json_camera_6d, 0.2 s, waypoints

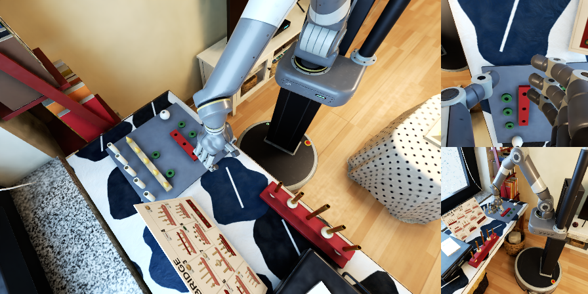R -10 30 752, 3 50 86, -79 54 -28, 44, tips 0 -35 176, 30 33 178, 0 33 178, -30 33 178. Base. Camera 831, -4 -50 -87
{"arm": {"position": [-0.010, 0.030, 0.752], "rotation": [0.606, 0.677, -0.418, -0.795, 0.537, -0.284], "gripper": 0.044, "thumb": [0.000, -0.035, 0.176], "index": [0.030, 0.033, 0.178], "middle": [0.000, 0.033, 0.178], "ring": [-0.030, 0.033, 0.178]}, "base": [0.000, 0.000, 0.000]}

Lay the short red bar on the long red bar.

{"arm": {"position": [-0.123, -0.005, 0.856], "rotation": [0.627, 0.663, -0.408, -0.778, 0.554, -0.296], "gripper": 0.044, "thumb": [0.000, -0.034, 0.176], "index": [0.030, 0.032, 0.178], "middle": [0.000, 0.033, 0.178], "ring": [-0.030, 0.033, 0.178]}, "base": [0.000, 0.000, 0.000]}
